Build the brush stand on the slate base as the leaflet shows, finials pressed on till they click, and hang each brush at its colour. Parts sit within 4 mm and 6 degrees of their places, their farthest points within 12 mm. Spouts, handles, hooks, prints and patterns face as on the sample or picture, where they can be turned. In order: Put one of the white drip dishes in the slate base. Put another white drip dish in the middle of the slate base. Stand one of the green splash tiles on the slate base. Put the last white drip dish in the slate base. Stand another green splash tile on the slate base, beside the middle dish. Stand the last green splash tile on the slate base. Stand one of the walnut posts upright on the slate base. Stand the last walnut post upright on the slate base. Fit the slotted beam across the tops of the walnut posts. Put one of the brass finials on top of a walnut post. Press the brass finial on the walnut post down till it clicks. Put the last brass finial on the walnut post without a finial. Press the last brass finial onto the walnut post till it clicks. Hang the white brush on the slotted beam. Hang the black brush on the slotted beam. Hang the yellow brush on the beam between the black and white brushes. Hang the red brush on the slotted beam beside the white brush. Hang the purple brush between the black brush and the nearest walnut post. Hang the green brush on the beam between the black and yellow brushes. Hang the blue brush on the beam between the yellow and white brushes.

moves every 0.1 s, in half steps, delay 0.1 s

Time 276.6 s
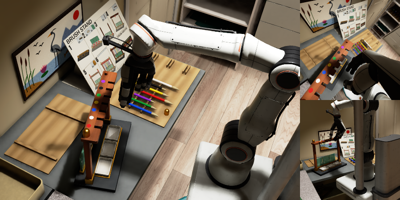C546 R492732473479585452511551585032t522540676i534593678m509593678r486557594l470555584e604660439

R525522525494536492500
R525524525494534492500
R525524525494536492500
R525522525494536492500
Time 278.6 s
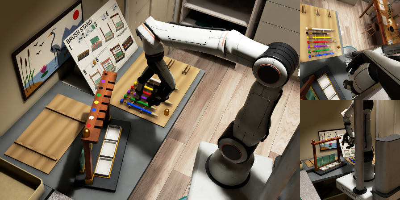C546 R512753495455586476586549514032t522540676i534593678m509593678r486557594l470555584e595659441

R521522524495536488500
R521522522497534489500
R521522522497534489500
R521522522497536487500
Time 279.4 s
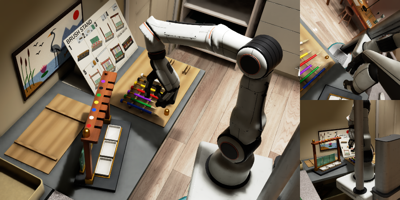C546 R521763506461592492586533462032t522540676i534593678m509593678r486557594l470555584e585660449

R521520524497534487500
R521522524497534487500
R521522524497534487500
R520524526495534486500
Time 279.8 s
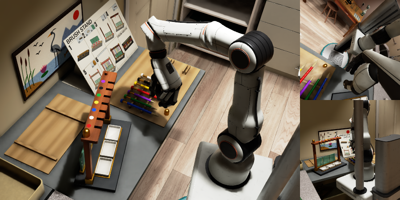C546 R526768512470595499576524440032t522540676i534593678m509593678r486557594l470555584e581661455

R522524526495534486500
R520524528497534487500
R522526528498534485500
R524526529496534484500
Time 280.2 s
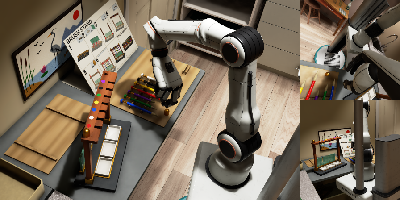C546 R531774518480598502559514421032t522540676i534593678m509593678r486557594l470555584e576663463

R524528529496534484500
R523530530496532484500
R523532530496532484500
R520544528497528487500
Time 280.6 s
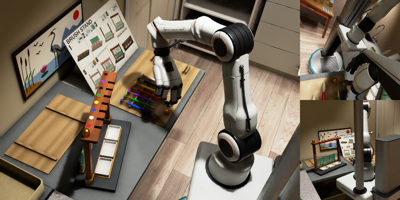C546 R537781525493600501538504408032t522540676i534593678m509593678r486557594l470555584e572667473

R516554520499520489500
R508548510499510496500
R504534501500504500500
R502514499
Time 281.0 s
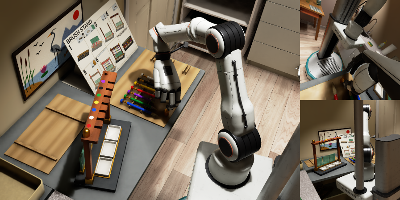C546 R540791529500600499525499403032t522540676i534593678m509593678r486557594l470555584e569672483

R501502496502500500500
R500498498
hold
hold
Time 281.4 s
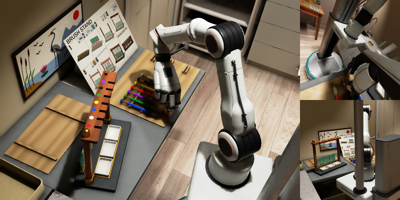C546 R540793528500600500525500403032t522540676i534593678m509593678r486557594l470555584e569673484

R498514500502498500500
R494530501
R494542501502500500500
R496544501502500500500
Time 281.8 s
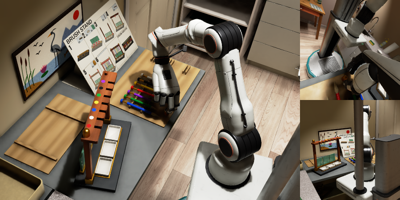C546 R539797529500600501526501403032t522540676i534593678m509593678r486557594l470555584e568674485

R500538500
R500528500
R500514498
hold
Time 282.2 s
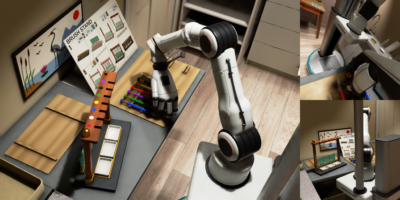C546 R538805529500600501526501403032t522540676i534593678m509593678r486557594l470555584e565677489

hold
hold
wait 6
Rt500504500i500494500m500495500
hold
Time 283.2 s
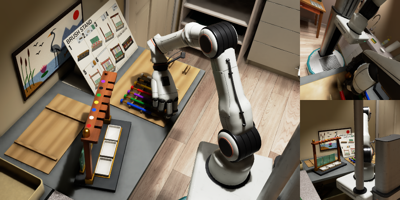C546 R538805529500600501526501403032t522540676i534593678m509593678r486557594l470555584e565677489

Ri500494499m500495500
Rt500503500i500493499m500495500
Rt500503500m500495500
Rm500495500
